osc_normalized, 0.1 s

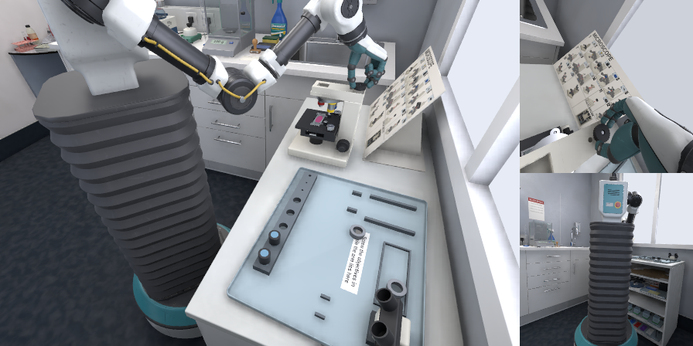R 600 -240 1079, 0 1 -100, 98 -20 0, 31, tips 15 24 124, 24 69 125, 6 69 125, -10 40 66, -22 39 59. Base. Camera 39 -802 1382, 30 70 -65, 91 -41 -3

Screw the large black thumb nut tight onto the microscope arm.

[0.000, 0.000, 0.000, 0.000, 0.000, 0.000, 0.45, 0.000, -0.026, 0.001, 0.000, 0.016, 0.001, 0.000, -0.022, 0.001, 0.000, 0.000, 0.000, 0.000, 0.000, 0.000, 0.000, 0.000, 0.000]
